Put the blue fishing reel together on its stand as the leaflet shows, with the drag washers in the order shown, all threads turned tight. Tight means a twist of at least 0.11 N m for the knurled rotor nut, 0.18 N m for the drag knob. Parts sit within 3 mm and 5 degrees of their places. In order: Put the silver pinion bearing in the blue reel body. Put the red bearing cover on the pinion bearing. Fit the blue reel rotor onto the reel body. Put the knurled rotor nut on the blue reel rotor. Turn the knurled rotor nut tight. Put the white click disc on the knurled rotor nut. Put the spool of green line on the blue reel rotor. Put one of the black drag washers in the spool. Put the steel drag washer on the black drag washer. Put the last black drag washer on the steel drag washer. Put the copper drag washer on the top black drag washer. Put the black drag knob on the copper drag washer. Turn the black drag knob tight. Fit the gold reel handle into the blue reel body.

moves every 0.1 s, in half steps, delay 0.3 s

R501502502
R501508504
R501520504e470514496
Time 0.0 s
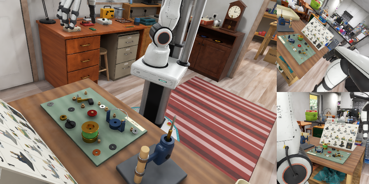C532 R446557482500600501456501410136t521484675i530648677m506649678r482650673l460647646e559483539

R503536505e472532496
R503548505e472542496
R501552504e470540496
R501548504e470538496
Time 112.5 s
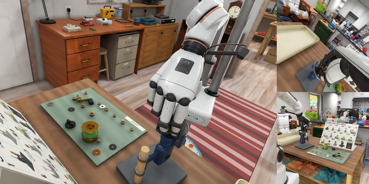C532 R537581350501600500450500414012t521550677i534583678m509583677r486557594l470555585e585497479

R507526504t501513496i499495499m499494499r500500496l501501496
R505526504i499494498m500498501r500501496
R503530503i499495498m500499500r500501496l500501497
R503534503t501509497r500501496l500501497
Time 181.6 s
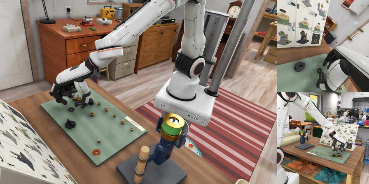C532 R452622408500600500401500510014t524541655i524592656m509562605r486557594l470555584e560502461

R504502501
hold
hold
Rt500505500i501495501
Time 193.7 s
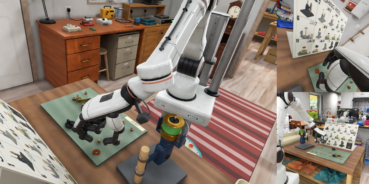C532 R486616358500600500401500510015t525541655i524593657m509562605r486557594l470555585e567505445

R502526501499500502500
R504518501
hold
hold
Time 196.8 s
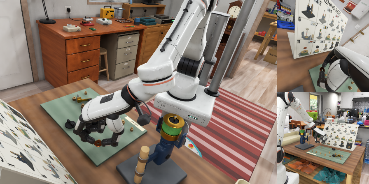C532 R487613357499600499401499510007t525546655i525585657m509563591r486559581l469558574e567506444

R552400493t500505498i501495498m500501497r499501497
R554400492t500506498l500501498
R558404493i501494497r500501498
R567410491t501507498i501493497m500500499
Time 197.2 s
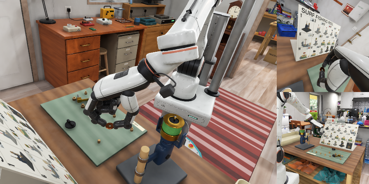C532 R495592356499600499401499511007t525546655i525585657m509563592r486560582l469558574e572502451

R580420489r500501499
R589440487
R597464485
R595484485
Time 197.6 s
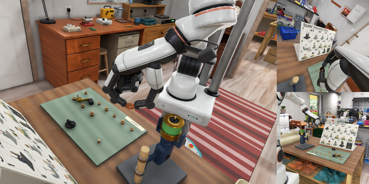C532 R508571354499600499401499511007t525546655i525585657m509564590r486561580l469559573e577500456

R584498488
R569506490501498496500
R550512493
R532510496
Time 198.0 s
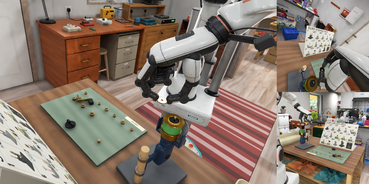C532 R527564351498600499401498511007t525546655i525585657m509564589r486561580l469559573e581499457

R516506500t500506497i501494497
Ri501495498
Rt500504498i501497498
Ri501497499m500500502r500499502l501499502
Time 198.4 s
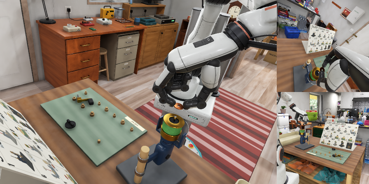C532 R535565349499600500400499510007t525546655i525585657m509564589r486561580l469559573e582500457

Rt500503499m500499504r500499503
Rm500499504r500499503l501499503
hold
hold
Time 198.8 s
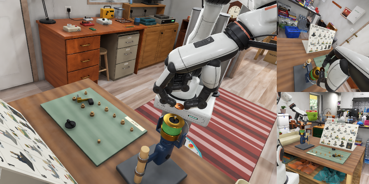C532 R536565349500600500400500510007t525546655i526585657m509563591r486560581l469559574e582500457

R504510501
R504520501498500499500
R502524501
R502520501498500499500
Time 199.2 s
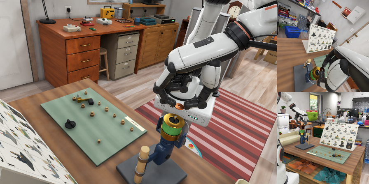C532 R535565349500600500400500510007t525546655i526585657m509563594r486560583l469558576e582500457

R504518501
R504516501
R504510501
R504508501
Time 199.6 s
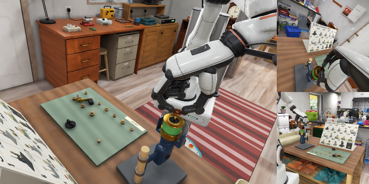C532 R535570349501600499400501510007t525546655i526585657m509563594r486560583l469558576e582500457

R503506503
R503506503
R504506501
R504508501
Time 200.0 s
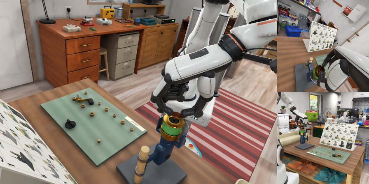C532 R535572349501600499400501510007t525546655i526585657m509563594r486560583l469558576e582500457

R504512501
R504512501
R504514501
R504512501
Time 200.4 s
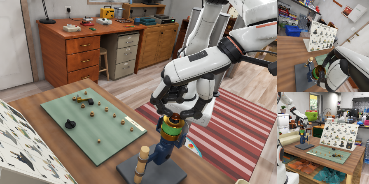C532 R535574349501600499400501510007t525546655i526585657m509563594r486560583l469558576e582500457

hold
hold
hold
Rt500502499i500498499
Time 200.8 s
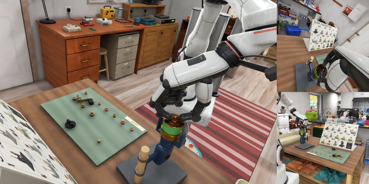C532 R535576349501600498400501510007t524546655i526585657m509563594r486560583l469558576e582500456

Rt499500500i500499500
Rt500499500i500501500
Rt500498500i500502500
Rt501497500i500503500
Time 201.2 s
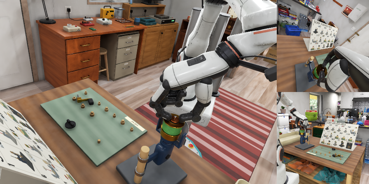C532 R535576349501600498400501510007t524546655i526585657m509563594r486560583l469558576e582500456

Rt500493500i499508500m500499505r500498504l500499502
Rt499489501i498512500m500499508r500497505
Rt499492501m500500508r500497505l500499502
Rt500496500m500500506r500498504l500500502
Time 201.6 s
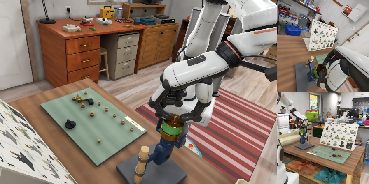C532 R535576349501600498400501510011t524543655i526587657m509562594r486559584l469558576e582500456

Rt500499499r500500503l500500502
Rt500500499m500500502r500500503l500500502
Ri500500499r500501502l500500502
Rr500501502l501500502
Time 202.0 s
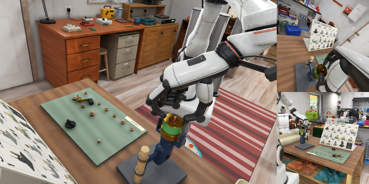C532 R535576349501600498400501510025t524534656i524599657m509562604r486556590l469557579e582500456

Rr500501502l501500502
Rl501500502
Rl500499502
R504496501
R504486501
R504472501l501499501
R504456501
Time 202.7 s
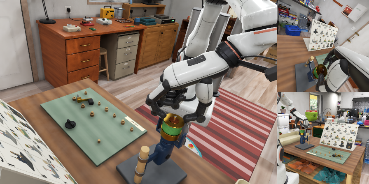C532 R535576349501600498400501510025t524534655i524599656m509562605r486557594l470557583e582500456

R489462509
R463484523500496500500
R437510532500494500500
R425532539500492500500
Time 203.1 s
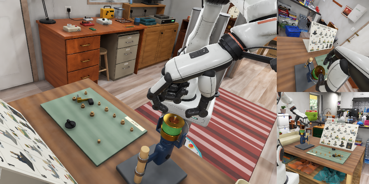C532 R535570349501600498400501510025t524534655i524599656m509562605r486557594l470555584e582500457

R417544544499492502500
R417546544499492502500
R417546544499492502500
R417546544499492504500
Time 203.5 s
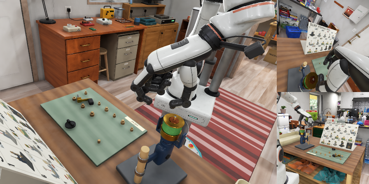C532 R523571355501600499400501506025t524534655i524599656m509562605r486557594l470555585e581499462

R417546544499492504500
R415546545499492504500
R415548545499492504500
R415548545499492504500
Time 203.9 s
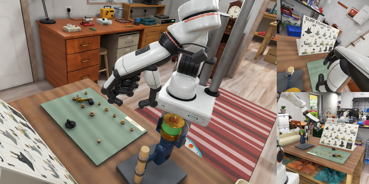C532 R504581364502600499400502499025t524534655i524599656m509562605r486557594l470555585e579498466

R416546543499492504500
R416546543501494504500
R417548544501494504500
R417548544499492504500
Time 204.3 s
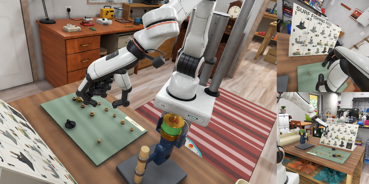C532 R486591373502600500400502492025t524534655i524599656m509562605r486557594l470555585e576498466

R427548540499492504500
R441550534499494504500
R461548522
R480542511
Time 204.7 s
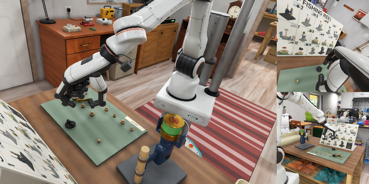C532 R467601382502600500401502486025t524534655i524599656m509562605r486557594l470555585e569500463

R495530505
R501516502
hold
hold
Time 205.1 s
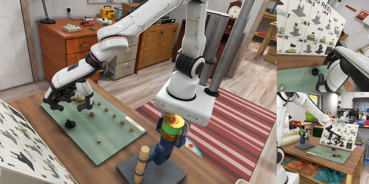C532 R457611387501600500402501483025t524534655i524599656m509562605r486557594l470555585e563501460

hold
hold
R505512497
R504524495
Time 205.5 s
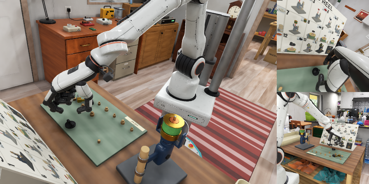C532 R457613387500600500401500483025t524534655i524599656m509562605r486557594l470555585e563502460

R504536493
R504542493
R504544495499500502500
R502536499
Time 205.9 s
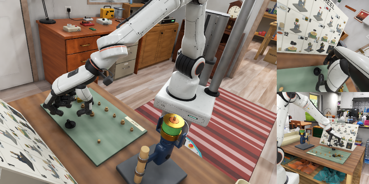C532 R457616386500600500401500483025t524534655i524599656m509562605r486557594l470555585e561502458

R504526501
R503518503
hold
hold
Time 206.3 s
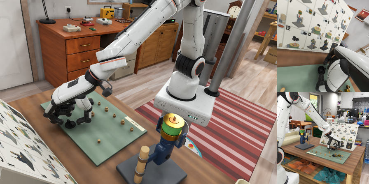C532 R457625385500600500401500483025t524534655i524599656m509562605r486557594l470555585e558504455

R504502501
Ri500501501
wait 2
Rt500506500i500496501
hold
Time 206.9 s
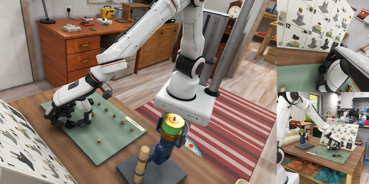C532 R457626385500600500401500483025t524534655i524598656m509562605r486557594l470555585e557504454

Ri501495500
Rt501502500i501495500
Ri501495500
Rt500499499i500499499r500500499
Rt500501498i500498498m500500497r500500496l500501497
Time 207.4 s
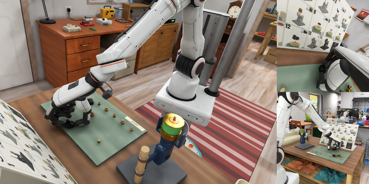C532 R457626385500600500401500483017t524540655i524594656m509562605r486557594l470555585e557504454

Ri500499499m500499495l501500496
Rt500504499i500497500r500500496l501501496
Rm500500496r500500496l500501497
Rm500501496r500501496l500501497
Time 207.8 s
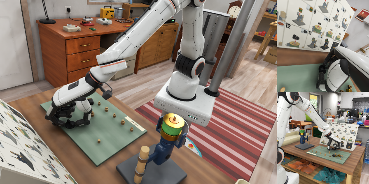C532 R457626385500600500401500483017t524539654i524593655m509562603r486557592l470556583e557504454

Ri500496499
Rm500501498r499502498l500501498
hold
Rm500500499
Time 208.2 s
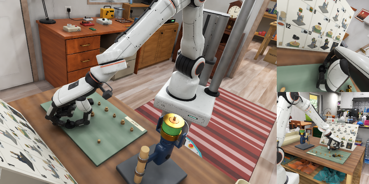C532 R457626385500600500401500483016t524540654i524592656m509562597r486557587l470557578e557504454

hold
R504504501
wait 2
R504490501
R504478501
R504460501
R509448498t500505499i500496499m500500499r500500499
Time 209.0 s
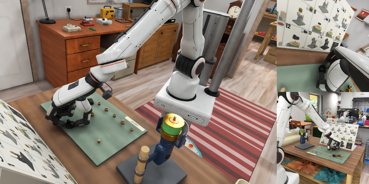C532 R457626385500600500401500483016t524540654i524592656m509562596r486559585l469558577e557504454

R527438491m500501498r500501497l501500498
R548438484t500506498i501495498m500501497
R570440474502498501500t500506498i501494498m500501496r500501497l500501497
R581444468r500501497
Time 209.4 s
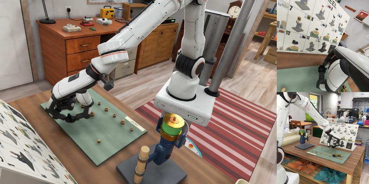C532 R458617384499600499401499483015t524540655i525591656m509562595r486559585l469558577e561503457

R589446464501496498500m500501497r500501497l500501498
R591448465
R591448465501496496500
R589448464
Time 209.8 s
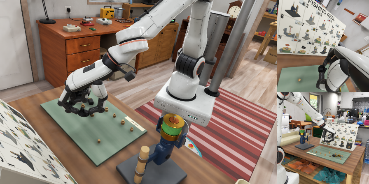C532 R472604379498600500402498482015t524540655i525591656m509564591r486560581l469559573e570499462

R589448464501496498500
R591448465
R591448465501496496500
R591448463
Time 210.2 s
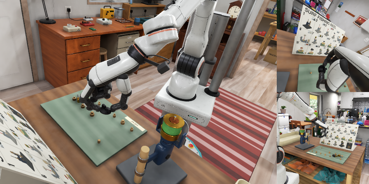C532 R491592371498600500402498480016t524540655i525590656m509564589r486560580l469559573e578498468

R589448464
R589448464501496498500
R586450466
R581454468
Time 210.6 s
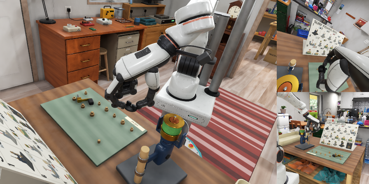C532 R509581363499600500402499479016t524540655i525590656m509564589r486560580l469559573e582497472

R572462472501496496500
R560472477
R546482484
R535492487
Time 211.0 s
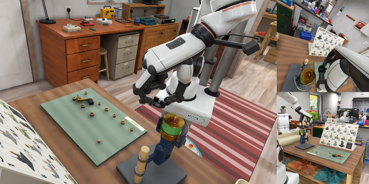C532 R526570356498600499403498477016t524540655i525590656m509564589r486560580l469559573e583497472

R521496493
R511500499
R504502501500498500500
hold
